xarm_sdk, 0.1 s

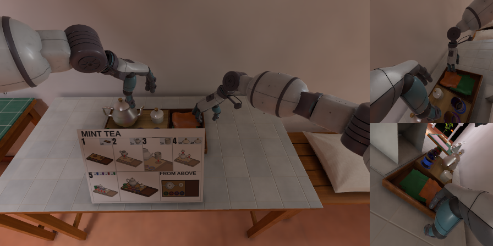R 760 -113 49, 13 -9 -99, 2 100 -9, 51, tips 21 22 153, 30 93 155, 6 93 155. L 645 157 295, 2 -1 -100, -85 53 -2, 79, tips 21 -8 153, 30 -108 155, 6 -108 154. Base. Head 0 49. Camera 134 0 724, 66 0 -75, 0 -100 0
right.set_servo_cartesian([759.7, -113.3, 49.1, -174.6, 7.6, 179.3])
right.set_gripper_position(362)
right.move_thumb(20.8, 22.3, 153.4)
right.move_index(29.9, 93.4, 154.7)
right.move_middle(5.6, 93.4, 154.7)
left.set_servo_cartesian([644.9, 157.2, 295.0, -178.7, 0.3, -121.8])
left.set_gripper_position(568)
left.move_thumb(21.0, -8.1, 153.4)
left.move_index(30.2, -107.8, 154.5)
left.move_middle(5.8, -108.1, 154.1)
base.move(0.0, 0.0, 0.0)
head.move(0.0, 48.7)

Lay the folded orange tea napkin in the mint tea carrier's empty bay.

right.set_servo_cartesian([760.2, -113.6, 49.3, -174.7, 7.6, 179.3])
right.move_thumb(20.9, 22.0, 153.4)
right.move_index(29.9, 92.7, 154.7)
right.move_middle(5.6, 93.0, 154.6)
left.set_servo_cartesian([631.2, 172.0, 319.2, -179.9, 0.2, -113.1])
left.set_gripper_position(567)
left.move_thumb(21.2, -8.4, 153.4)
left.move_index(30.1, -107.3, 154.5)
left.move_middle(5.9, -107.6, 154.1)
base.move(0.1, 0.0, 0.0)
